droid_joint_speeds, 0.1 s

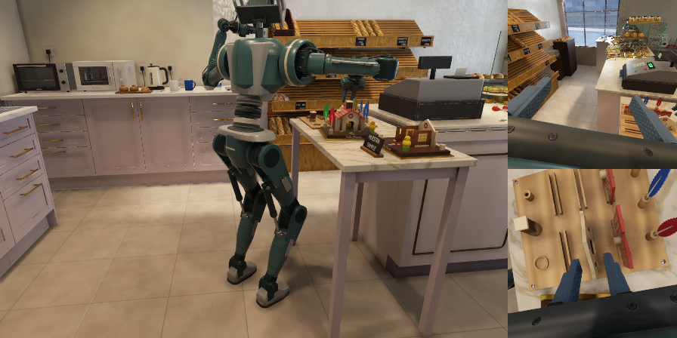R joints 82 59 -81 112 -93 66 -1, 482 -178 1002, 27 38 -88, 81 -59 0, 32. L joints 31 64 41 128 -89 82 1, 363 352 1353, 91 -39 -12, -41 -88 -24, 110. Torso joints 416. Base. Camera -1009 -1085 1226, 64 69 -34, 73 -68 -1

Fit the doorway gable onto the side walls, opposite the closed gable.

[-0.02, -0.20, -0.02, -0.05, -0.12, -0.02, 0.16, 0.71, 0.00, -0.01, 0.01, 0.01, 0.00, 0.01, 0.00, 0.00, 0.002, 0.000, 0.000, 0.00]
